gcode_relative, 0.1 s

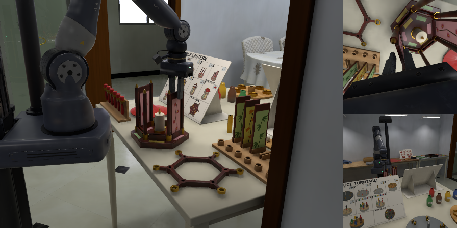R 409 147 186, 0 0 -100, -72 70 0, 22. Base. Camera 216 -892 483, 16 93 -33, 99 -16 1

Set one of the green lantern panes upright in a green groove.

G4 P0
